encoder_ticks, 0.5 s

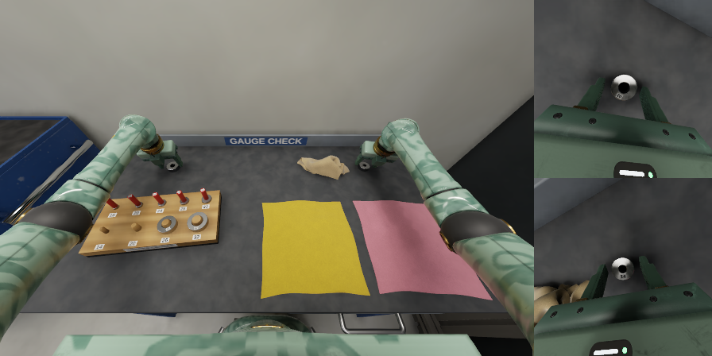R joints 53 31 -27 63 62 -93 47, 647 -391 847, 36 -7 -93, -21 -98 -1, 56. L joints 58 31 -33 60 69 -97 47, 643 376 847, 28 4 -96, 16 -99 0, 61. Torso joints 314. Base. Head 0 50. Camera 153 0 1345, 64 0 -77, 0 -100 0
2656,2401,1742,2769,2754,986,2584,56,2707,2402,1668,2727,2837,942,2587,61,314,0,0,2048,2047,2616

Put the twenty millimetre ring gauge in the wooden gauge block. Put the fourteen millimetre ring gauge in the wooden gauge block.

2654,2393,1736,2744,2738,1017,2566,56,2713,2387,1663,2687,2816,977,2559,61,314,0,0,2048,2046,2617
